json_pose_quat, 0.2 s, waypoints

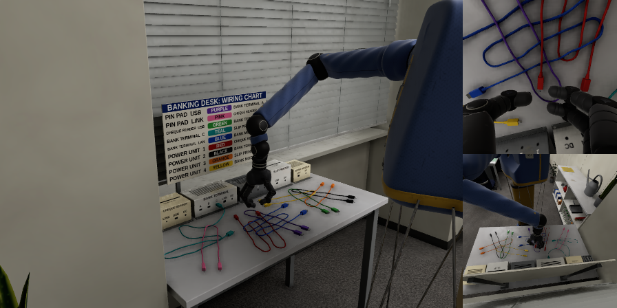R 686 -262 46, 8 -7 -99, 71 70 1, 25, tips 0 -24 159, 15 23 160, -15 23 160. Camera 118 1081 721, 44 -85 -29, -89 -45 -2
{"arm": {"position": [0.686, -0.262, 0.046], "rotation": [0.050, 0.384, 0.922, -0.018], "gripper": 0.025, "thumb": [0.000, -0.024, 0.159], "index": [0.015, 0.023, 0.160], "middle": [-0.015, 0.023, 0.160]}}

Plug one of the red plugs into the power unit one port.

{"arm": {"position": [0.673, -0.253, 0.028], "rotation": [0.049, 0.372, 0.927, -0.017], "thumb": [0.000, -0.025, 0.159], "index": [0.015, 0.023, 0.161], "middle": [-0.015, 0.024, 0.160]}}
